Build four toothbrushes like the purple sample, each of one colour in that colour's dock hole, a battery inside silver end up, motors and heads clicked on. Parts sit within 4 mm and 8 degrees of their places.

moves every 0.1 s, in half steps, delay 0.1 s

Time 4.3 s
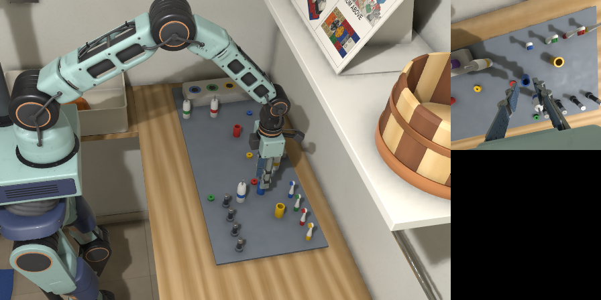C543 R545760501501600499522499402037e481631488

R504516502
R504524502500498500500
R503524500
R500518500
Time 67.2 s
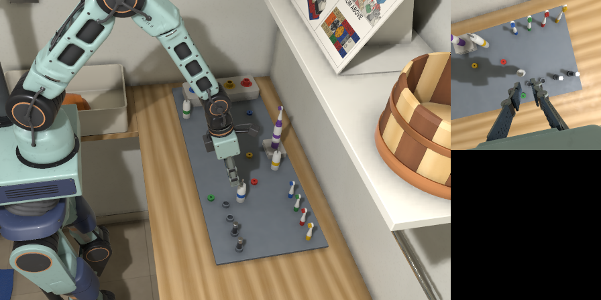C543 R522747483524597505522499402026e459606469

R512524410
R510530424500500497500
R507532447
R502530470
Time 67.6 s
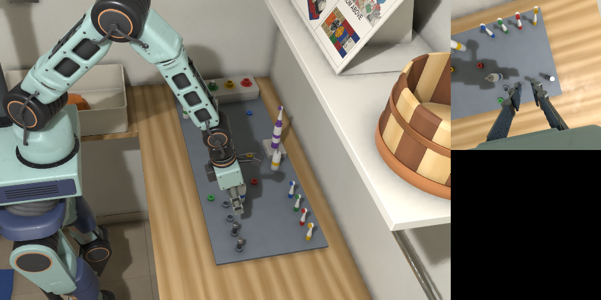C543 R524752466525597505522499403026e461610458

R501520489
R500510497
hold
hold
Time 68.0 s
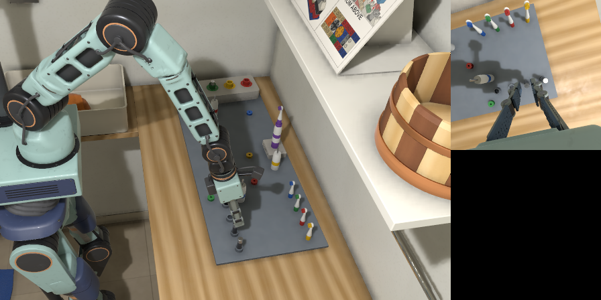C543 R524757462525597505522499403026e463613455

hold
hold
R500508500
R500516500
R500524500
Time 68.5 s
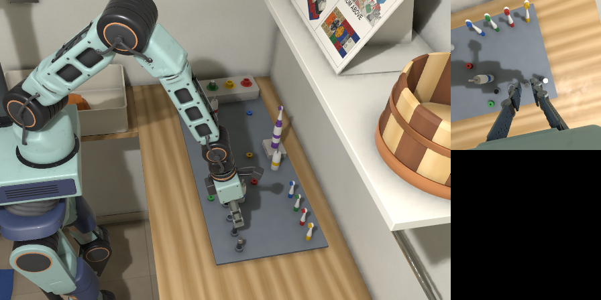C543 R524758462526597505522499403026e464614455

R500526500
R500518500
R500508500
hold
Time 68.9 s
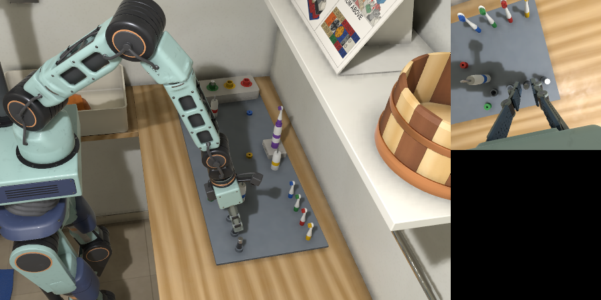C543 R525762462526597505522499403026e467617455

hold
R500500500500500500483
hold
hold
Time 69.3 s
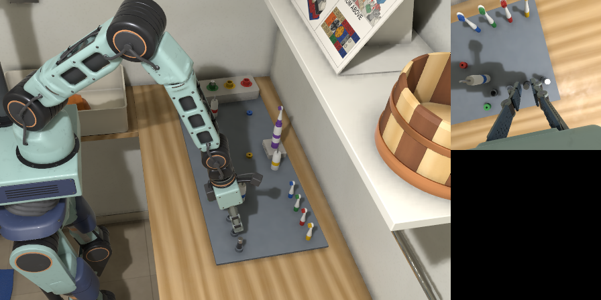C543 R524762462526597505522499403019e467617455

hold
hold
hold
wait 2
R500490500
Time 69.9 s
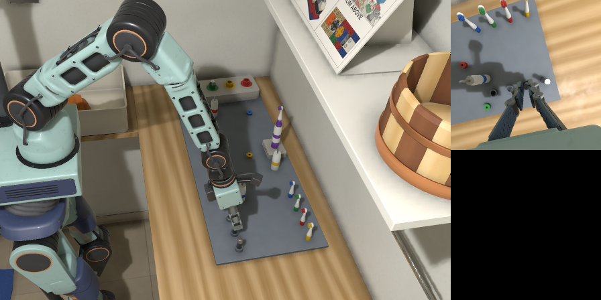C543 R524762462526597505522499403013e467617455

R500476500
R501456504
R500440513500498500500
R499430531
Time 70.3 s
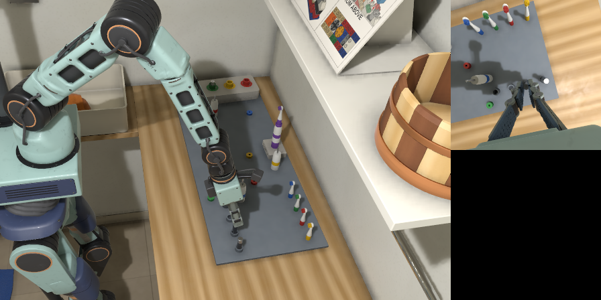C543 R525755462526597505523499403013e461611456

R499432554500498500500
R498442580500496500500e469466542
R498454595
R498464602501496502500
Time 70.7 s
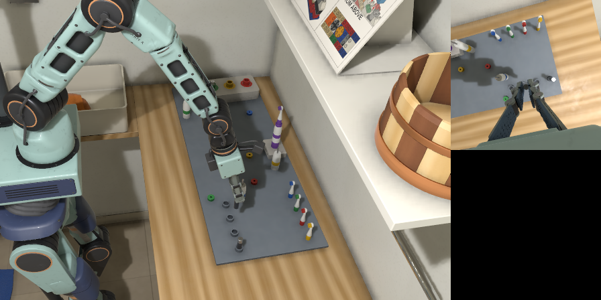C543 R524742476526596505525499403013e454603465

R498474608501494502500
R498482608500494500500
R498486608500494500500
R499488610
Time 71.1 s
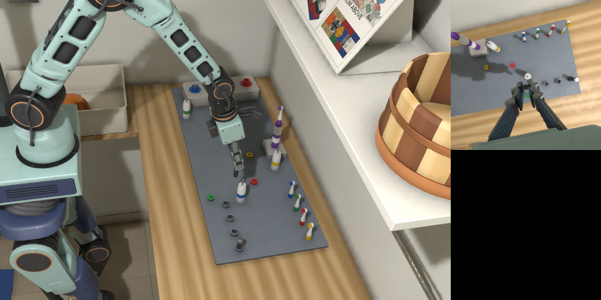C543 R524736499525597506528499404013e453602478

R499492610502494499500
R499494610502494499500
R497496611502494499500
R496498612501494502500
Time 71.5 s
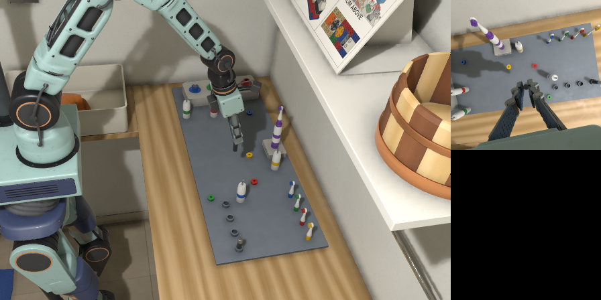C543 R524734521525596507532499405013e454603488

R497498611501494502500
R497500611502494499500
R496502609502494499500
R497502611502494499500
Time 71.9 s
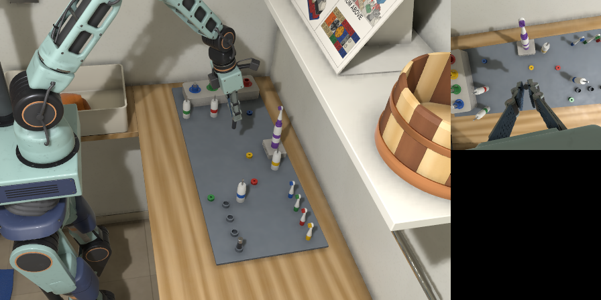C543 R524734545524597509536499407013e455607500

R499502610502494499500
R499504610502494499500e515538552
R497506611502494499500
R499508610502494499500
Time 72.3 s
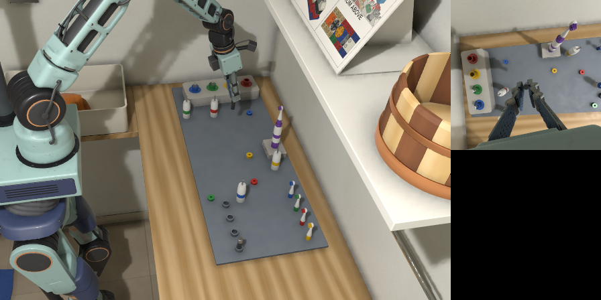C543 R523735572524597510540499408013e459617515

R497508611502494499500
R496510609502494499500
R498512608502494499500
R499518610
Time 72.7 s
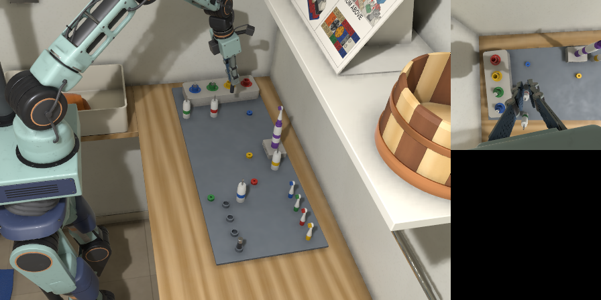C543 R523737597524597511544499410013e460630529

R498522605503496500500
R497528591
R499530571502498499500
R501530544
